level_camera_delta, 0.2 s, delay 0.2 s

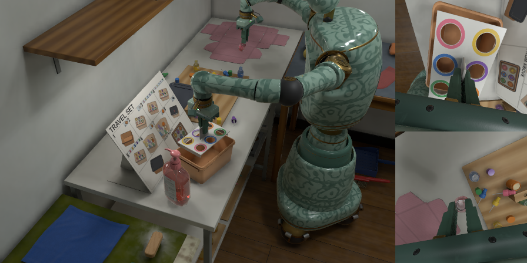R 223 918 1861, 0 100 -1, -54 -1 -84, 16. L 8 942 1171, 1 100 0, -76 1 65, 3. Base. Camera 1898, -1 63 78, 100 2 0

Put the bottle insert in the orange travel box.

R500500500500500500484 L502534496500500500497 B500500500
